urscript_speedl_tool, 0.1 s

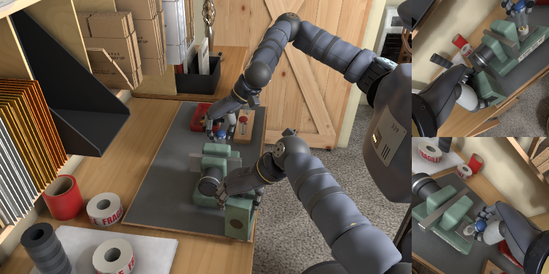R 18 600 806, 0 100 -1, -100 0 3, 24, tips 14 27 124, 24 65 125, 6 66 125, -10 42 56, -22 41 51. L 61 625 563, 0 100 0, 93 0 -37, 53, tips 15 -14 124, 20 -82 125, 4 -82 125, -13 -82 121, -28 -81 110. Base. Camera 751, -3 60 80, 100 4 0

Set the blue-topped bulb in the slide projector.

speedl(in_tool([0.003, -0.001, 0.001, 0.01, -0.01, 2.04]), a=5) # right
rq_move(230) # right
set_thumb([0.000, 0.000, 0.000]) # right
set_index([0.000, 0.000, 0.000]) # right
set_middle([0.000, 0.000, 0.000]) # right
set_ring([0.000, 0.000, 0.000]) # right
set_little([0.000, 0.000, 0.000]) # right
speedl(in_tool([0.000, 0.000, 0.000, 0.00, 0.00, 0.00]), a=5) # left
rq_move(153) # left
set_thumb([0.000, 0.000, 0.000]) # left
set_index([0.000, 0.000, 0.000]) # left
set_middle([0.000, 0.000, 0.000]) # left
set_ring([0.000, 0.000, 0.000]) # left
set_little([0.000, 0.000, 0.000]) # left
set_base([0.000, 0.000, 0.00])
